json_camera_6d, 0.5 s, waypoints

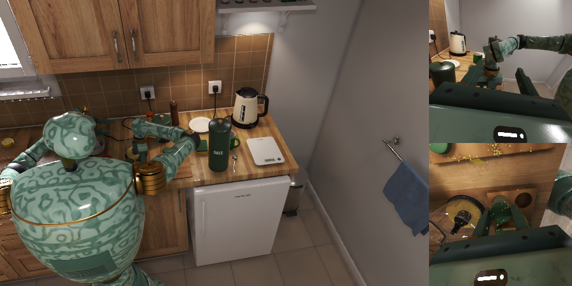R -376 76 1607, -9 75 65, 33 64 -69, 43. L -496 -76 1442, 100 -1 3, 3 66 -75, 70. Base. Camera 1215, 2 -74 -67
{"right": {"position": [-0.376, 0.076, 1.607], "rotation": [0.940, -0.153, 0.305, 0.329, 0.642, -0.692], "gripper": 0.043}, "left": {"position": [-0.496, -0.076, 1.442], "rotation": [0.014, -0.752, -0.660, 0.025, 0.660, -0.751], "gripper": 0.070}, "base": [0.000, 0.000, 0.000]}

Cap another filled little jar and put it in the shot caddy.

{"right": {"position": [-0.380, 0.085, 1.614], "rotation": [0.943, -0.191, 0.273, 0.330, 0.644, -0.690], "gripper": 0.033}, "left": {"position": [-0.496, -0.076, 1.442], "rotation": [0.014, -0.752, -0.660, 0.025, 0.660, -0.751], "gripper": 0.070}, "base": [0.000, 0.000, 0.000]}
